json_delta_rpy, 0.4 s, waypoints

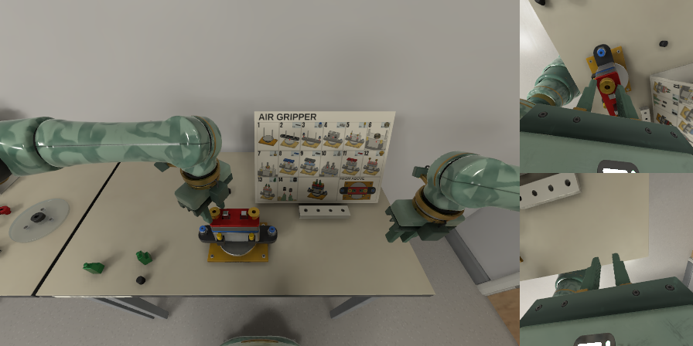R 339 -321 142, 0 0 -100, 1 -100 0, 23. L 385 107 179, 0 0 -100, 85 -52 0, 35. Base. Head 0 48. Camera 132 0 592, 67 0 -74, 0 -100 0

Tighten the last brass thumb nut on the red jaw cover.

{"right": {"position": {"x": -0.1, "y": 0.0, "z": 0.0}, "rotation": {"roll": 0.2, "pitch": 0.1, "yaw": -0.1}}, "left": {"position": {"x": -0.4, "y": 0.7, "z": -0.7}, "rotation": {"roll": 0.0, "pitch": -0.1, "yaw": 51.8}}}
